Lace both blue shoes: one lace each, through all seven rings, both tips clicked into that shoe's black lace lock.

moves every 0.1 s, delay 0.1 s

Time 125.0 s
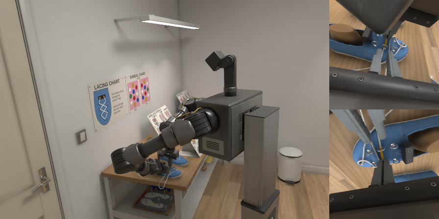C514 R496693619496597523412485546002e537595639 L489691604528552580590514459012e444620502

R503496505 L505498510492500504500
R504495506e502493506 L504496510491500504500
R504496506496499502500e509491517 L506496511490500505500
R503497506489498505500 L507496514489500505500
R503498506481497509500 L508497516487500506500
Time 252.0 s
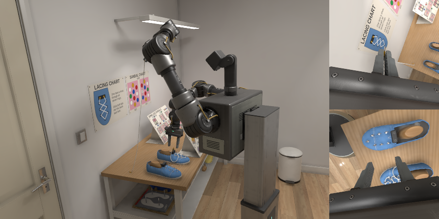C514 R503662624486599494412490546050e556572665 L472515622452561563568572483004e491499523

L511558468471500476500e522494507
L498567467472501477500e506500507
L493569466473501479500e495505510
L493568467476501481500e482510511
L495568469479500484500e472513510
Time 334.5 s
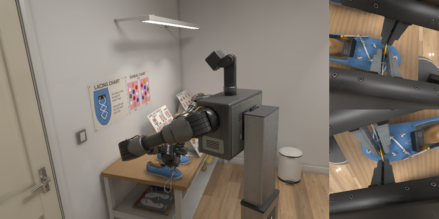C514 R507692619480598493413486547002e557595665 L503692613518578559587515454012e448619527

L500500499500500500487
hold
hold
hold
hold
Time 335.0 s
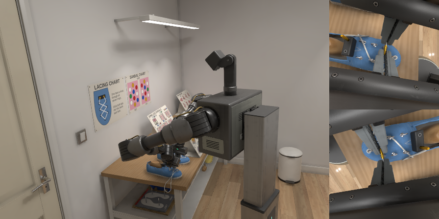C514 R507692619480598493413486547002e557595665 L503692612518578559587515454004e447619527

hold
R500500500500500500514
hold
hold
hold
R502498503499500501500 L500499500496497501500
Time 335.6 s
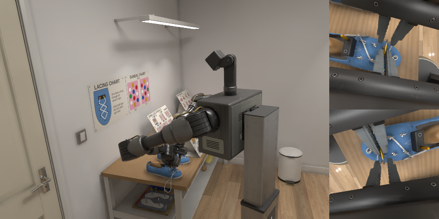C514 R507692619480598493413486547016e557595665 L503692612518578559587515454004e447619527

R504496510498499503500 L498498500490492504500
R505495516496498504500 L498496500484487507500
R505496519493498506500 L497495501481484509500
R503500519490497508519e537506526 L496495500480483510500
R499503518487496511500e543513526 L495496499480482510500e533469568
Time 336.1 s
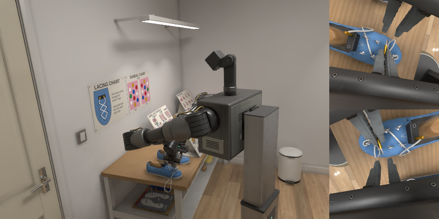C514 R508690624474596486413483546016e564596671 L502691612502590544593514466004e451612542

R496505516486495513500e544518523 L495497497480482510500e538463566
R495505514486495513500 L495498497479482510500e544462563
R497504512488495511500 L496499497480484510500e544467553
R497504511490496510500 L497500497483486509500e543476543
R497502508492497508500 L497500497488489507500
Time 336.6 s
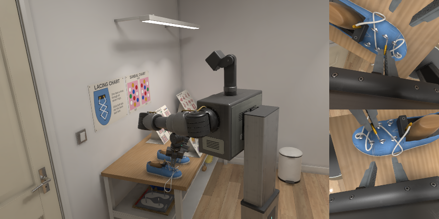C514 R507693632459584464413476543035e583603680 L500690611479597511597522488004e468597570

hold
L499500498498498501500
hold
hold
hold
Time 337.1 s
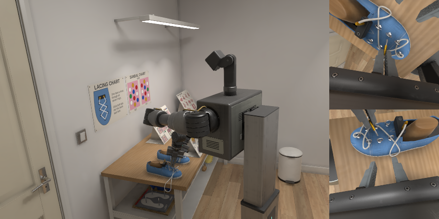C514 R506693633455579459413473543035e588606681 L499690610474597502596526493004e477593577

R501501500500500500474 L499503503502505499500e497492499
R500501499 L497505504503509498500
R498501497 L496506506504512498500
R497501495500500499500 L496505506504513499500
R496502492 L497505507505515499500
